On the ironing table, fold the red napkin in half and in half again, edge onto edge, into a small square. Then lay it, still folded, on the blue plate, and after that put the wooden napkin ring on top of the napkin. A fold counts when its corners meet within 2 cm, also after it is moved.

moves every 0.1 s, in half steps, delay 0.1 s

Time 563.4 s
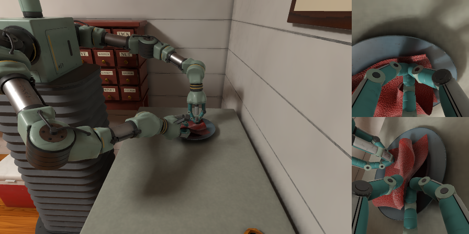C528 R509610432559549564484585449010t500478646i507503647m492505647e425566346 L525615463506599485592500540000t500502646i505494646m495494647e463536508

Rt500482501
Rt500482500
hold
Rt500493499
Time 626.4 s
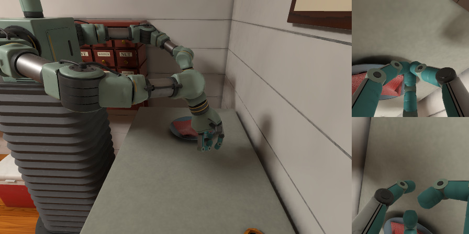C528 R533599386542591501411541520010t500500647i517510608m484509608e445535355 L524604491524594476563504578000t500507647i506496647m493496647e457525547

R518504360483522476500 L490468517530534502500
R518504365483522476500 L489464520530534502500
R515504380483524474500 L487462520530534502500
R513506395483526474500 L487460522529534500500
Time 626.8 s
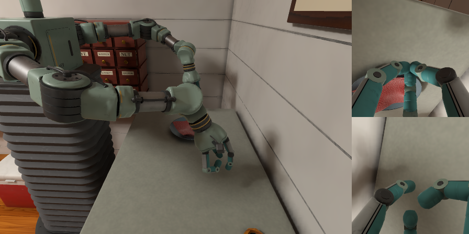C528 R537600362554583486421555527010t500500647i517510608m484509608e439538348 L523599494520597488577492564000t500507647i506496647m493496647e458518543

R517512392486520477500 L487460522529534500500
R521520385489510480500 L487460522529534500500
R524532380491504484500 L487462522528532503500
R525540386494500485500 L487464520525530502500
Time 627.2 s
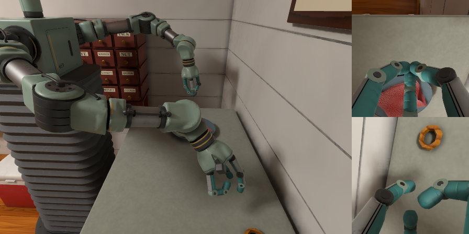C528 R541602343562574473433567530010t500500647i517510608m484509608e436542345 L521593498518598501588483545000t500507647i506496647m493496647e459511540

R521536407494500487500 L488470518521524503500
R515528432495500491500 L489478513517518502500
R506516461496500493500 L494486510
L496492507504506501500
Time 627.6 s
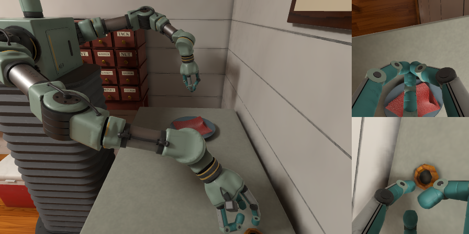C528 R545609326567569471438573528010t500500647i517510608m484509608e438548349 L520588501518598511594479529000t500507647i506496647m493496647e458505538

hold
hold
hold
hold
hold
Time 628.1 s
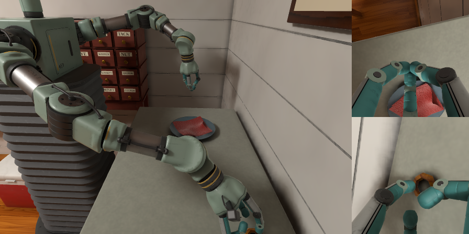C528 R546610323568567470439574527010t500500647i517510608m484509608e438550351 L520587501518598512594479526000t500507647i506496647m493496647e458504538

R495494505
R496492507
Lt500497498
R496494507
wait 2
R493506504 Li496502497
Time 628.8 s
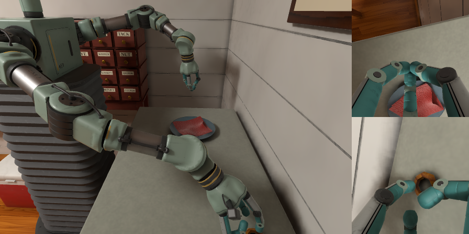C528 R546610324568567470439574527010t500500647i517510608m484509608e438550351 L520587501518598512594479526000t500507646i506496647m493496647e458504538

R491518505
R491528505
R491530505
R491530505
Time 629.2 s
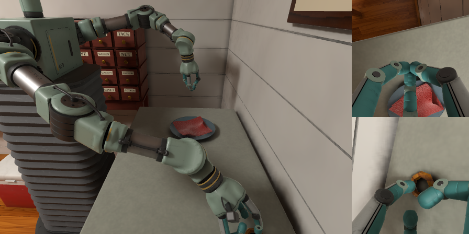C528 R546613324568567470439574527010t500500647i517510608m484509608e439551352 L520587501518598512594479526000t500507646i506495647m493496647e458504538

R491528505498502501500
R493516504
Lt500496498
R493498504500500500500
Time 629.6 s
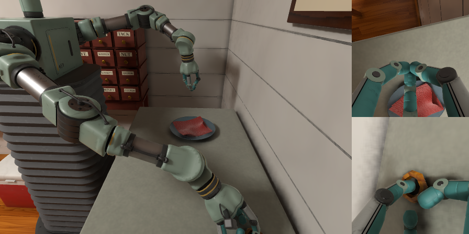C528 R546618324567567469439574527010t500500647i517510608m484509608e440554356 L520587501518598512594479526000t500507646i506495647m493496647e458504538

hold
hold
hold
R485492514501500502500
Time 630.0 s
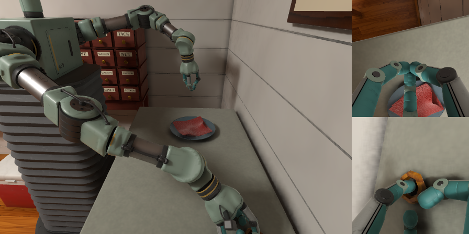C528 R546619324567567469439574527010t500500647i517510608m484509608e440555356 L520587501518598512594479526000t500507646i506495647m493496647e458504538

R475492523503500503500
R459490534504498507500
R449492541505498509500
R441492549506498513500
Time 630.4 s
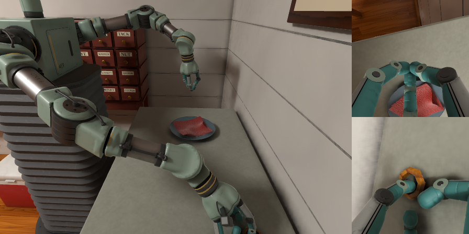C528 R543618326566569470437573528010t500500647i517510608m484509608e437553351 L520587501518598512594479526000t500507646i506495647m493496647e458504538

R439492552507496517500
R440492553507494519500
R440494553507494519500
R438494554507494519500
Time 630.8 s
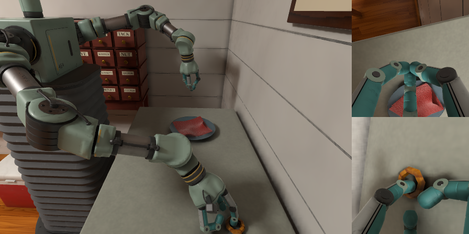C528 R534618334561575474431566529010t500500647i517510608m484509608e431550342 L520587501518598512594479526000t500507646i506495647m493496647e458504538

R438494554507496519500
R437494552508496521500
R439494552507496519500
R443496550507494519500e495480491
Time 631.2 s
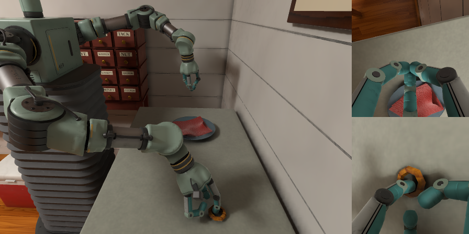C528 R523618343553582479424557530010t500500647i517510608m484509608e427547337 L520587501518598512594479526000t500507646i506495647m493496647e458504538

R446496547507494517500
R457496539506496515500
R465496530505498511500
R478496518
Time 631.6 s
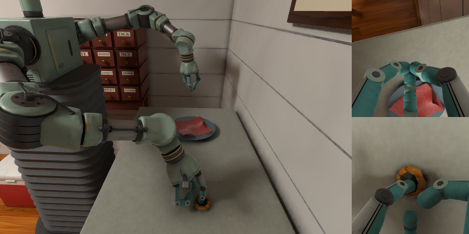C528 R515618351545588483417548529010t500500647i517510608m484509608e426543335 L520587501518598512594479526000t500507646i506495647m493496647e458504537

R488494509
R499478502501500504500
R503464497503500510500
R507458494507500519500
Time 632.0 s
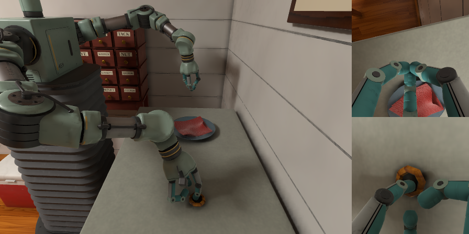C528 R512617353542589485416545530010t500500647i517510608m484509608e425543335 L520587501518598512594479526000t500507646i506495647m493496647e458504537

R505462497510500528500
R506464498514500536500
R504464501515500540500
R504462501515500541500
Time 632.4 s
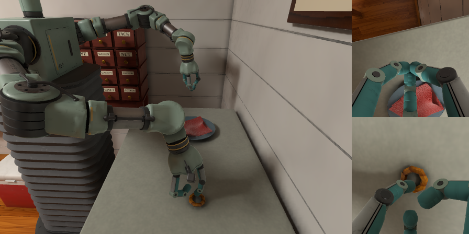C528 R513612352529595489411531532010t500500647i517510608m484509608e430538338 L520587501518598512594479526000t500507646i506495647m493496647e458504537

R504462501515500540500
R503466503511498534500 L497498503
R501472504509498527500
R499480504
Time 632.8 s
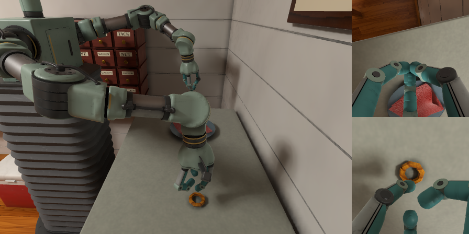C528 R514606352507600498406507534010t500500647i517510608m484509608e440533347 L520587501518598512594479526000t500507646i506495647m493496647e458504538

R497488503502500508500
hold
hold
hold
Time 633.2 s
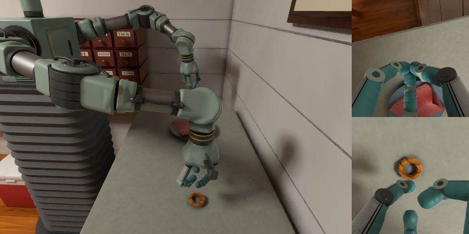C528 R514604352500600500406500533010t500500647i517510608m484509608e443532352 L520587502518598512594479526000t500507646i506495647m493496647e458504538

hold
hold
hold
R496498501
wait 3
Ri500500501
Rt500488504i503502511m497502511
Rt500465508i517510531m483510531
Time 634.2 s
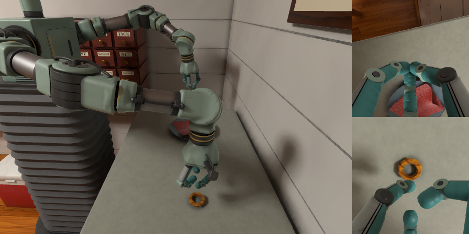C528 R514605352500600500406500533010t500500647i517510608m484509608e444532353 L520587501518598512594479526000t500507646i506495647m493496647e458504538

Rt500442505i540523537m460523537
Rt500437498i548528526m451528526
Ri535520509m465520509
hold
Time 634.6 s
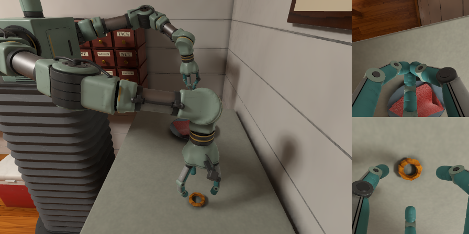C528 R514605352500600500406500533100t500445654i551530648m449529647e444532353 L520587501518598512594479526000t500507646i506495647m493496647e458504538

Rt500488495i508504498m492504498
Rm495503499
R496498501t500499497i498498499m503498499 Li495503497
R496504501t500511499i490494500m511494500
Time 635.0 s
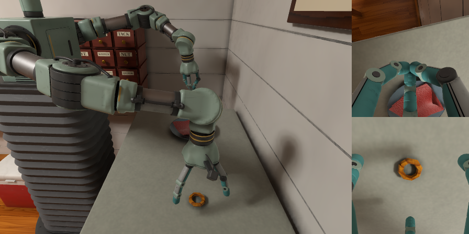C528 R514605352500600500406500533142t500420647i570540647m430540647e444532353 L520587501518598512594479526000t500507646i506495647m493496647e458504538

R496512501t500514500i490494500 Li495503498
R497518503t500512500i490495500m510495500
R497520503t500507500i490495500m510494500
R497520503t500504500i490495500m510494500
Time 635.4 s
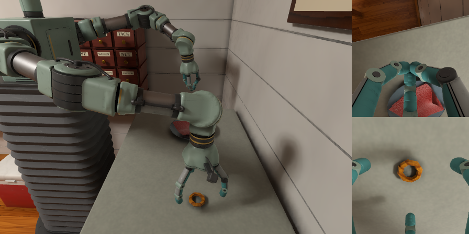C528 R514606352500600500406500533119t500433647i559534647m441534647e444534353 L520587501518598512594479526000t500507646i506495647m493496647e458504538

R496520501t500504500i490494500m510494500
R496520501t500506500i490494500m510494500 Lt500495498
R496520501t500508500i490494500m510494500
R496520501t500509500i490494498m510494497
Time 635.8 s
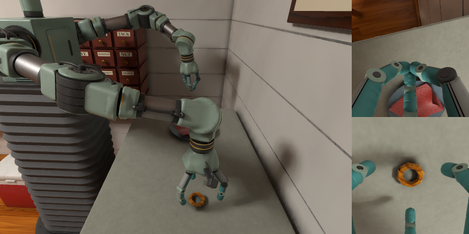C528 R514611352500600500406500533097t500439647i547527647m454527647e445536355 L520587501518598512594479526000t500507646i506495647m493496647e458504538

R494520502t500509500i490494494m510494493 Lt500496498
R495514503t500508500i490494491m509495491
Rt500508500i495497494m505497494 Li495503497
Rt500511494i497498496m502499497
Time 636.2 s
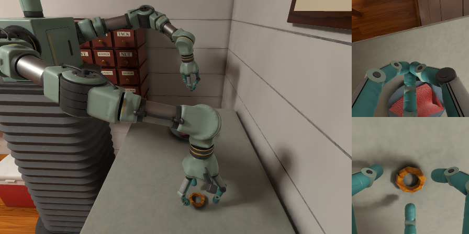C528 R514614352500600500406500533069t500450647i534520641m467519641e445538356 L520587501518598512594479526000t500506646i506495647m493495647e458504538

Rt500512490
Rt500507498i493496496m507496497
Rt500499501i500500499m500500499
Rt500502498i501500500m500500499
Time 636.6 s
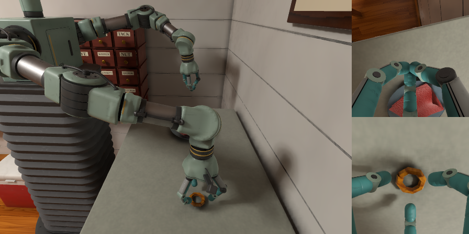C528 R514615352500600500406500533055t500463640i530517637m470517637e445539356 L520587501518598512594479526000t500506646i506495647m493495647e458504538

Rt500508496i494497498m506496498
R494500502t500503496i501501501m499501501
R494510502t500499498i502502501m497502501
R495518503
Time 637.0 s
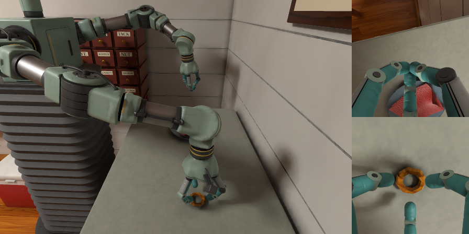C528 R514615352500600500406500533046t500467638i526515636m474515636e445539356 L520587501518598512594479526000t500506646i506495647m493495647e458504538

R495524503501502498500
R495524503
R492520502i501500500
R495514503500500500500 Li495502497
